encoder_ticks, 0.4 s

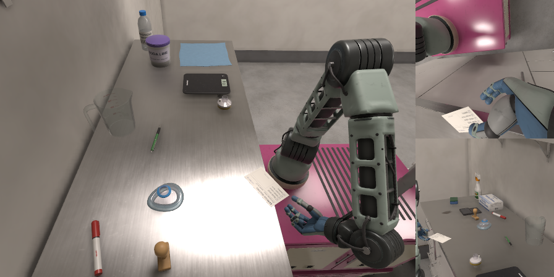R joints -63 13 24 121 -36 94 -27, 414 246 3, 64 -77 0, -1 0 -100, 44, tips 13 11 104, 20 68 105, 5 68 105, -8 34 56, -18 33 50. Camera 695 560 619, -5 -69 -72, -100 4 3
1329,2194,2323,3420,1634,3113,1737,44,13,11,104,20,68,105,5,68,105,-8,34,56,-18,33,50

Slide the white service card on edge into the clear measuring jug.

1350,2173,2314,3444,1622,3092,1717,34,13,16,104,20,63,105,5,62,105,-8,34,55,-18,33,50
